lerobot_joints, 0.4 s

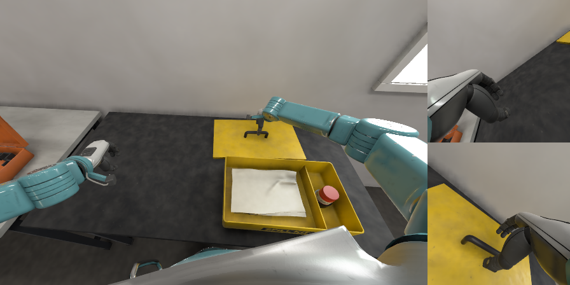R joints 64 41 -78 69 38 -54 65, 608 -344 90, 0 0 -100, 93 -37 0, 64, tips 15 8 124, 21 86 125, 4 86 125. L joints 61 67 -84 130 10 -64 83, 462 257 194, 29 0 -96, -96 0 -29, 31, tips 15 -24 124, 21 -70 125, 4 -70 125. Torso joints 403. Base. Head -11 50. Camera 114 -15 635, 62 -13 -77, -20 -98 0
{"right_j1.pos": 64.1, "right_j2.pos": 41.5, "right_j3.pos": -78.5, "right_j4.pos": 69.2, "right_j5.pos": 37.8, "right_j6.pos": -54.3, "right_j7.pos": 65.3, "right_grip.pos": 66, "right_thumb_x.pos": 15.3, "right_thumb_y.pos": 7.5, "right_thumb_z.pos": 124.4, "right_index_x.pos": 20.7, "right_index_y.pos": 85.9, "right_index_z.pos": 125.5, "right_middle_x.pos": 3.8, "right_middle_y.pos": 86.2, "right_middle_z.pos": 125.4, "left_j1.pos": 60.8, "left_j2.pos": 67.1, "left_j3.pos": -83.6, "left_j4.pos": 130.3, "left_j5.pos": 10.1, "left_j6.pos": -63.9, "left_j7.pos": 82.8, "left_grip.pos": 32, "left_thumb_x.pos": 15.4, "left_thumb_y.pos": -23.8, "left_thumb_z.pos": 124.0, "left_index_x.pos": 21.1, "left_index_y.pos": -69.5, "left_index_z.pos": 125.3, "left_middle_x.pos": 3.9, "left_middle_y.pos": -69.6, "left_middle_z.pos": 125.1, "t1.pos": 403.5, "forward.pos": 0.0, "left.pos": 0.0, "turn_left.pos": 0.0, "pan.pos": -11.4, "tilt.pos": 50.4}

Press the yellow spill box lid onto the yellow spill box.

{"right_j1.pos": 63.9, "right_j2.pos": 40.4, "right_j3.pos": -80.8, "right_j4.pos": 66.8, "right_j5.pos": 37.4, "right_j6.pos": -51.6, "right_j7.pos": 66.8, "right_grip.pos": 57, "right_thumb_x.pos": 15.3, "right_thumb_y.pos": 12.5, "right_thumb_z.pos": 124.4, "right_index_x.pos": 20.7, "right_index_y.pos": 81.9, "right_index_z.pos": 125.5, "right_middle_x.pos": 3.8, "right_middle_y.pos": 81.2, "right_middle_z.pos": 125.4, "left_j1.pos": 60.9, "left_j2.pos": 67.1, "left_j3.pos": -83.5, "left_j4.pos": 130.3, "left_j5.pos": 10.2, "left_j6.pos": -63.9, "left_j7.pos": 82.8, "left_grip.pos": 32, "left_thumb_x.pos": 15.5, "left_thumb_y.pos": -23.8, "left_thumb_z.pos": 124.0, "left_index_x.pos": 20.7, "left_index_y.pos": -68.9, "left_index_z.pos": 124.7, "left_middle_x.pos": 4.2, "left_middle_y.pos": -69.1, "left_middle_z.pos": 124.8, "t1.pos": 403.1, "forward.pos": 0.0, "left.pos": 0.2, "turn_left.pos": 0.0, "pan.pos": -11.4, "tilt.pos": 50.4}
